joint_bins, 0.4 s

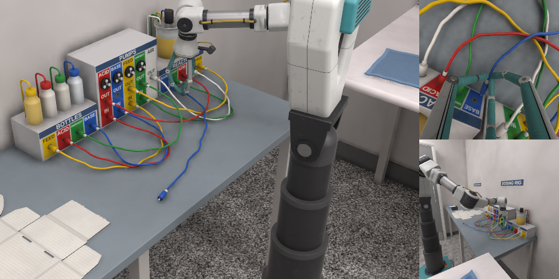R joints 34 47 -43 81 53 -79 -60, 586 -447 820, 10 -2 -100, 16 99 0, 4, tips 0 -8 201, 9 6 200, -1 8 197. Torso joints 493. Base. Camera -275 1092 1795, 37 -75 -55, -89 -46 3

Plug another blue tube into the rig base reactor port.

128 128 128 127 128 128 128 0 128 128 128 128 128 128 128 128 128 128 128 128 128
